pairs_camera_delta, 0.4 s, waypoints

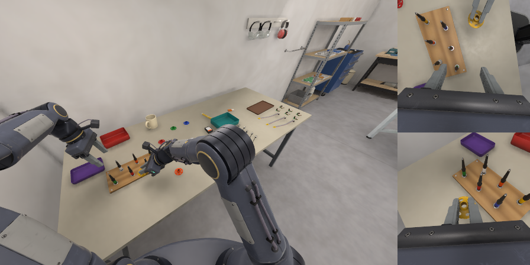R -267 176 639, -77 48 43, 1 -65 76, 17. L -409 103 567, 25 69 68, 26 63 -73, 66. Base. Camera 704, 0 -76 -65

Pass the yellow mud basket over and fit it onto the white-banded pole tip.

R: position x=-67 y=-35 z=-20 rotation rx=-0.1 ry=-10.6 rz=-9.0 grip=-17 | L: position x=+39 y=+4 z=+18 rotation rx=+0.0 ry=+0.0 rz=+0.0 | base forward=+0 left=+0 turn_left=+0.0
